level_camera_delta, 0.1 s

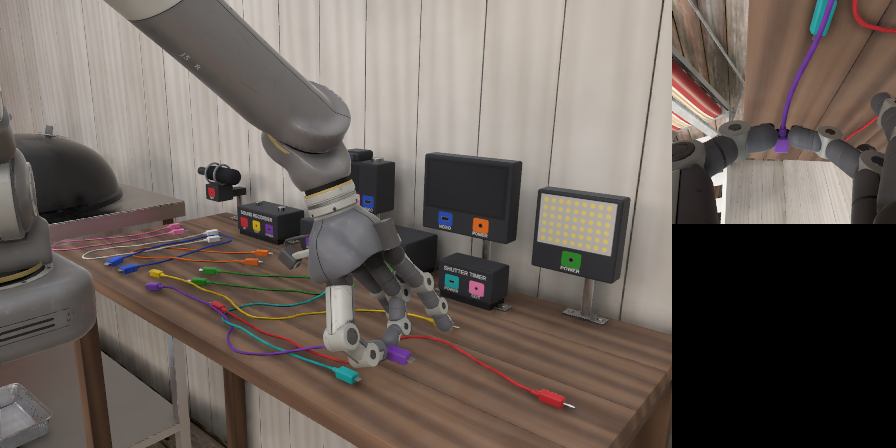R 59 311 596, 34 93 -14, 56 -8 82, 9, tips 0 -18 157, 30 92 177, 0 14 160, -30 93 177. Base. Camera 392, 0 25 97, 100 0 0

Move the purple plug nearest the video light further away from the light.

R525512468500480500491t500514492i500501500m500477486r500499501 B500500500
